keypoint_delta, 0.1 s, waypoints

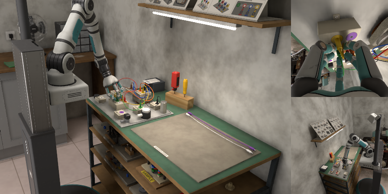R -168 738 1771, 42 87 -25, 80 -49 -34, 28, tips 0 -21 146, 24 -7 146, 13 18 146, -13 18 146, -21 -7 146. Base. Camera 817, 1 38 92, 100 -2 0

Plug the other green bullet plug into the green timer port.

R500470500496503502504497498t500500500i498500500m503504503r500500500l501500500 B500500500
